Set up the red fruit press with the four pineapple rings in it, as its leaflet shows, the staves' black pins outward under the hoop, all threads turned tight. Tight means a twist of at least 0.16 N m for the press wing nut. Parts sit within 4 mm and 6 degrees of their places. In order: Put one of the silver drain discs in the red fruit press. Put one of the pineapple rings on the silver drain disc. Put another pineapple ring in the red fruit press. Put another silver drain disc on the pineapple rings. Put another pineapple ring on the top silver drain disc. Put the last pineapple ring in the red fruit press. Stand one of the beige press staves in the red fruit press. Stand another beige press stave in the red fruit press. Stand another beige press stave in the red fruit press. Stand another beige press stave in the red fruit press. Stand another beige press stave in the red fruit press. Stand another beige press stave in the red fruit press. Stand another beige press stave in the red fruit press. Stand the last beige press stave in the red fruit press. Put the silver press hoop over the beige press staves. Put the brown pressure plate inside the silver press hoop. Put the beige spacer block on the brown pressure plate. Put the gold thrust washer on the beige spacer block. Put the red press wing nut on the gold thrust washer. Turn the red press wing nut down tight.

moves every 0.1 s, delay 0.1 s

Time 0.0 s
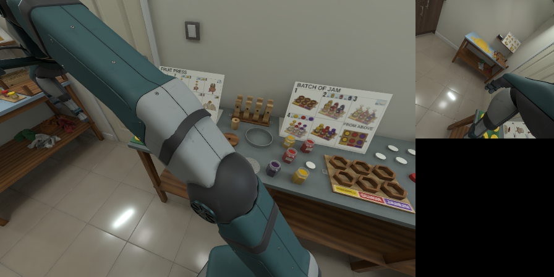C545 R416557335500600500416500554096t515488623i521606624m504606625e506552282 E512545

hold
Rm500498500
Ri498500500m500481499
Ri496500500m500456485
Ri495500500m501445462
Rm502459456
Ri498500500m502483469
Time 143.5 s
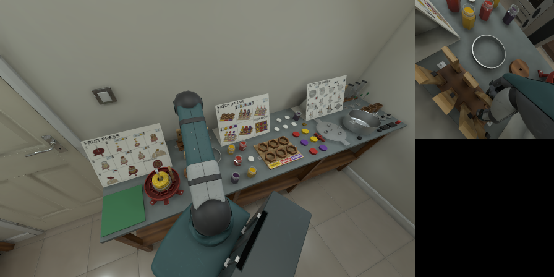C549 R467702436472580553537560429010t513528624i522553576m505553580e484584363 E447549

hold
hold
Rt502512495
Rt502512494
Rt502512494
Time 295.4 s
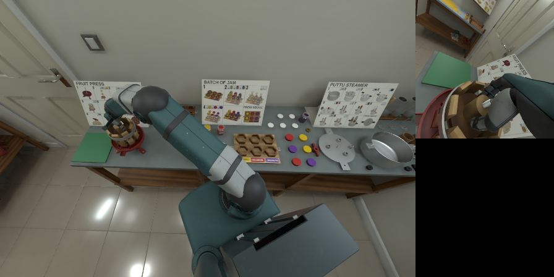C558 R377676381499600500418499557054t514512625i521580625m504581626e465578325 E475558

hold
Rt500501500
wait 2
R501491500
R501481500
R500470500
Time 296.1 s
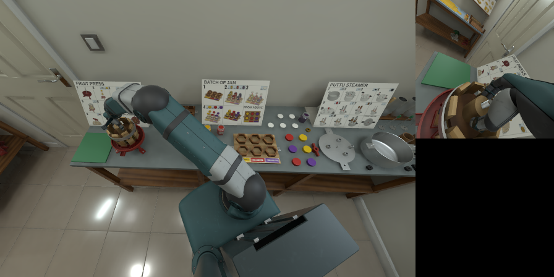C558 R377671381499600500418499557052t515513625i521580625m504581625e466575324 E475558

R500465500
R500469500
R500479500
R500490500
hold
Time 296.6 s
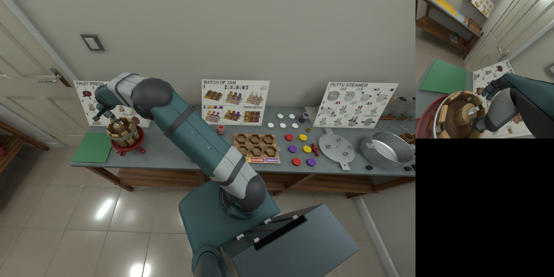C558 R377659381499600500418499557052t515513625i521580625m504581625e469569322 E475558

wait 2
Rt500497501i500504501m500495499
Rt500490501i498512501m500482489
Rt500481500i496520500m501469472
Rt500479498i495520497m502470458
Rt500485497m502484465
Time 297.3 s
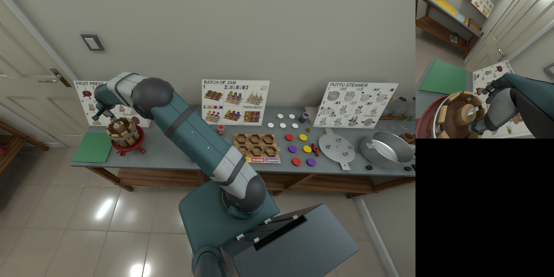C558 R377659381499600500418499557062t515499626i518598626m505554605e469569322 E475558

Rm501494479
Rm500499491
Rm500499496
hold
hold
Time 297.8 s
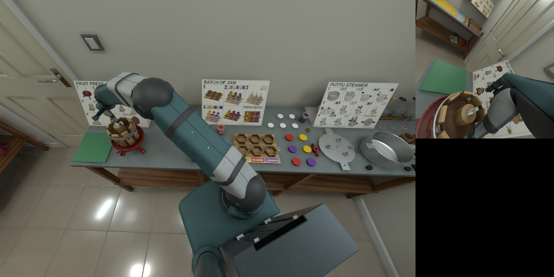C558 R377659381499600500418499557069t515488623i516601625m506543574e469569322 E475558

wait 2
R502500501t500502501i499500500
R510500502500502500500t500516501i499489500
R521501505500503501500t500517499
R536503507500505501500t500513497i500490496
R549504509499508501500t500509492i500490487
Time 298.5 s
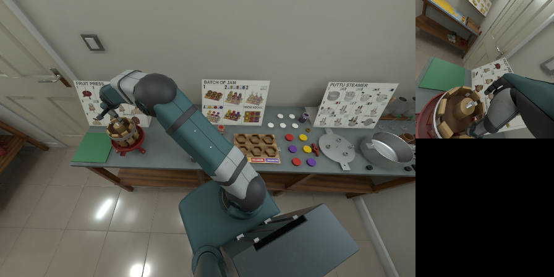C558 R388660383498600500421498562045t515505622i515588623m506543574e474564322 E475558

R558504508499509501500t501511485i501489483
R564505507499510501500t501510486i501491487
R566506506499511501500t500507497i501496500m500500499
R566507506498511500500t500502496i500499498m501500500
R566508506498512500500t500505499i501495497m500500499
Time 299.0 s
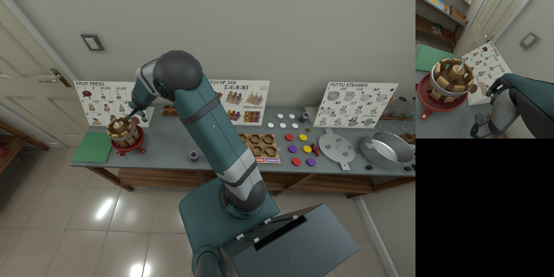C558 R422663386496600499435498576027t516518609i516576609m507543574e489552321 E475558

R566509506499513501500t500513496i502487493m500500497
R567510505499513501500t500499498i500501499m500500501
R567510503499514501500
R567511502499515502500m500500502
R567512503499516502500t500497500
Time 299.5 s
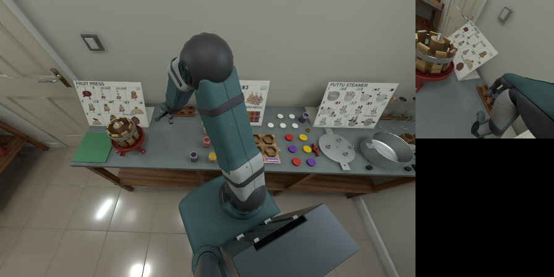C558 R453668387491600499455497589026t516518606i516575607m507543574e502545321 E475558

R567513505499516502500
R567514505499517502500
R567514505499518502500
R568514504499519502500
R568515505500520502500
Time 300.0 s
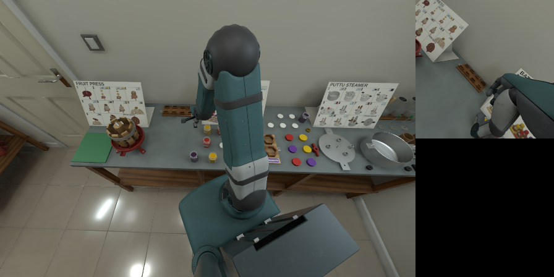C558 R487675389486599501486497599027t516518606i516576607m506543574e514544325 E475558

R568516507500520503500
R568517508500521503500
R568517509501521503500
R568516509501521502500
R568516509501520502500
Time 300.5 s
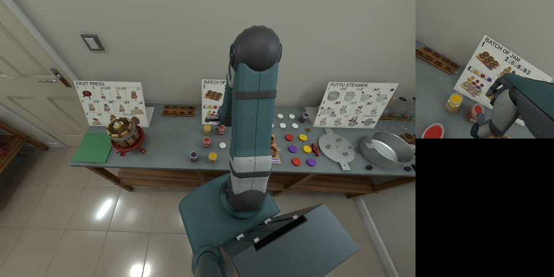C558 R524684394481598508528497596027t516518606i516576607m506543574e527549334 E475558

R569516509501520502500
R569516509501520502500
R568515510502519502500
R567514511502518502500
R568514511501517502500
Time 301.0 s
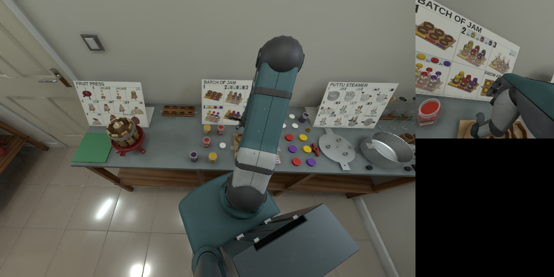C558 R558692399480597517559498581027t516518606i516576607m506543574e545558341 E475558

R568513510501517502500
R568513509502516502500
R568512508502515501500
R568511509502514501500
R568511510502513501500
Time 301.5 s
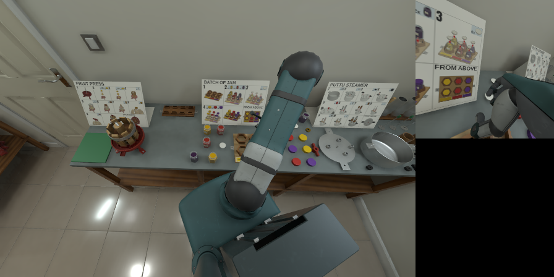C558 R589698405482595524578498563027t516518606i516576607m506543574e562568342 E475558

R568510509502512501500
R568510507502512501500
R568509505502512501500
R567509503502511500500
R568508503502510500500
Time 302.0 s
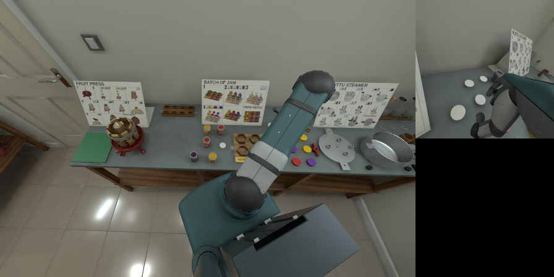C558 R624703409486594531590499545027t516518606i516576607m506543574e577581341 E475558

R568507503502510500500
R568507502502509500500
R567507501501509500500
R567506499502509500500
R564508497502509500500
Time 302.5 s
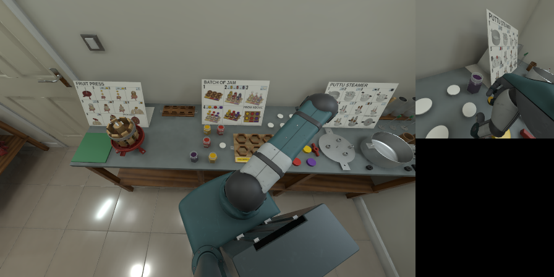C558 R659707411490593535596500529027t516518606i516576607m506543574e589599338 E475558

R550519496501507500500
R532530496501504500500
R516529497501502499500
R505521498
R501512499
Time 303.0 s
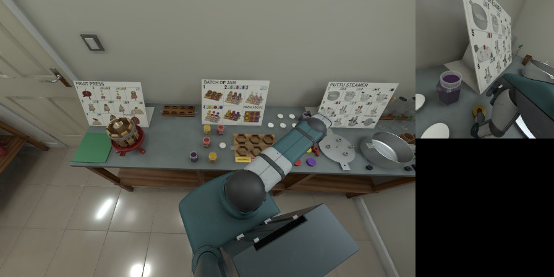C558 R674719410492593537598500522027t516518606i516576607m506543574e594622335 E475558

R501506500
hold
hold
hold
R499507501
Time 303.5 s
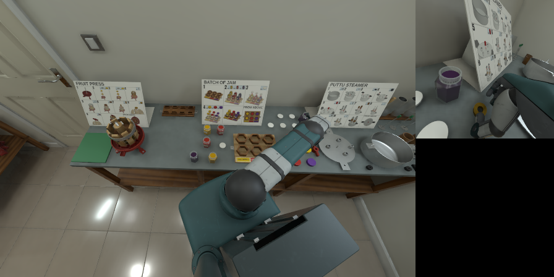C558 R674720410493593537598499522027t516518606i516576607m506543574e594624335 E475558

R499515501
R499517501
R500513501
R500507500
R500503500
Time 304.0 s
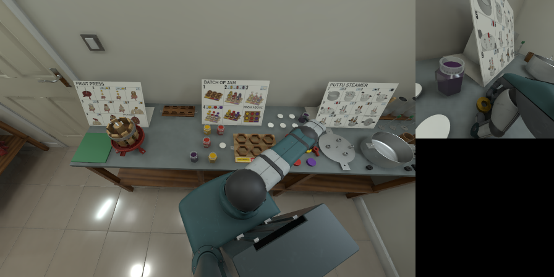C558 R674726411492593537598499522027t516518606i516576607m506543574e593632335 E475558

hold
hold
Rt500505500i500495500
hold
hold
Rt500503500i500495500
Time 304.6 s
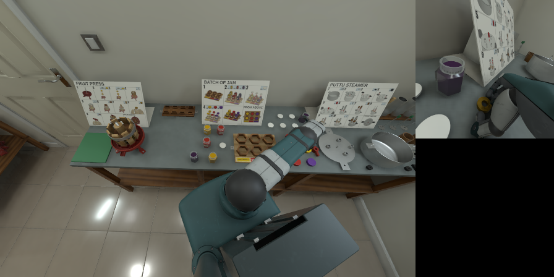C558 R674727411492593537598499522022t517521606i517571607m506543574e593633335 E475558

hold
Ri501496500
Rt499497500i500496500
Ri500496500
Rt499501500i500499500
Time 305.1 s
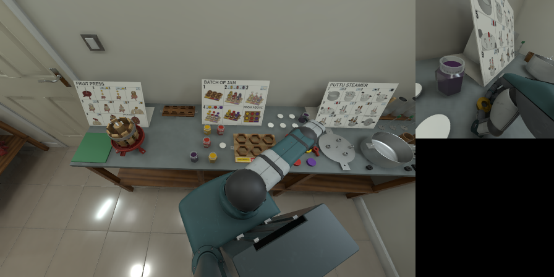C558 R674727411492593537598499522019t517521606i517566607m506543574e593633335 E475558

Rt500505500i500499499m500500497
Rt500506500i500499499
Ri501497499m500500497
Rt500504499i501495498m500500497
Rm500500497
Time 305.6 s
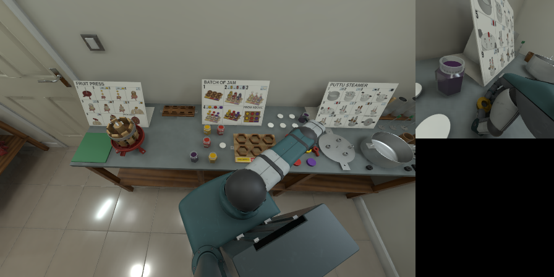C558 R674727411492593537598499522016t518524606i518567607m506544571e593633335 E475558

Rm500500497
R500501500t499503499m500500497
R500497500
R499491500m500500497
R495484501500499500500t499502499i501495499m500500497
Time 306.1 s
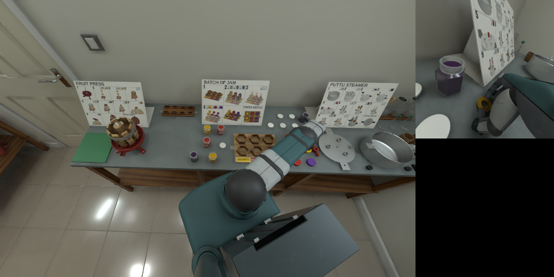C558 R674725411492593537598499522015t518525607i517567608m506544566e593630335 E475558

R487480501500498500500t499501499i500497499m500501498
R468484502500496500500m500501501
R450489503500494500500m500500502
R439492502499493500500m500500503
R435493500499493501500
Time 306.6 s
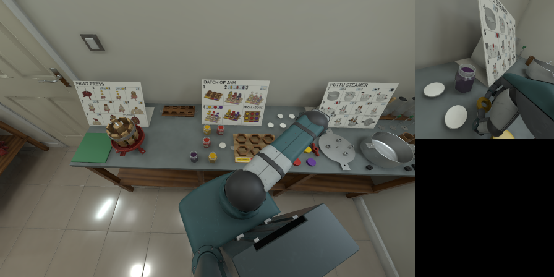C558 R658718411491593536596498528016t517525607i517567608m506544566e589606340 E475558

R433493498500493501500i501496499m500500501
R432492497500492501500t500502499i501495498m500500499
R432492497499492501500m500500498
R432491497499491501500t500503499i501494498m500500497
R432491497500491500500
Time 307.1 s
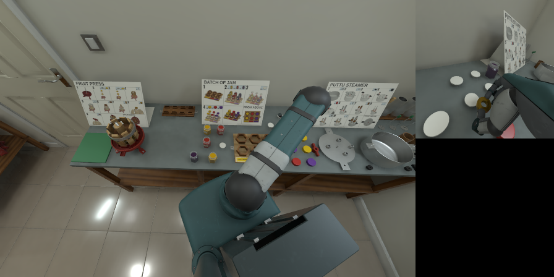C558 R623714409486593534591499541016t517525607i517567608m506544566e578587344 E475558

R432490495500490501500i501495498m500501498
R432490493499490501500
R433489492499490501500
R433489492500489501500
R432488492500488500500
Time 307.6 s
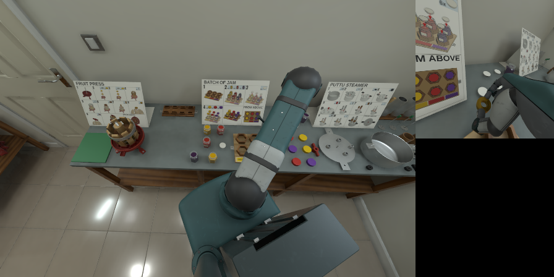C558 R584707403479593531581499559016t517525607i518567608m506545563e563575347 E475558

R432487493500487501500
R432487493500487501500
R432486491500486501500
R433485490500486501500
R433484491500485501500
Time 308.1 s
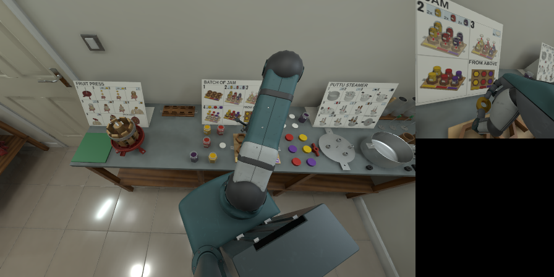C558 R553700398473593526567499575016t517525607i518567608m506545563e544565348 E475558

R432484493499484501500
R432484494499484501500
R432483494500483501500
R431482493500483501500
R431482492500483501500
